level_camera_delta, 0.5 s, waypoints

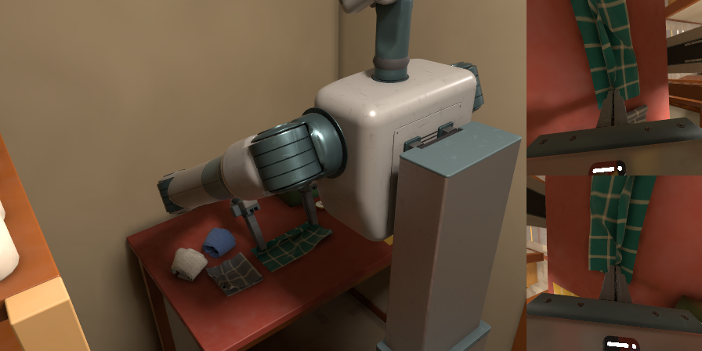R 104 952 1305, 20 93 -30, -55 36 75, 2. L -75 954 1186, 33 85 -41, 44 -52 -73, 2. Base. Camera 980, -4 50 86, 100 7 0

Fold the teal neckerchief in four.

R504499506502500501498 L498499502500500500498 B500500500
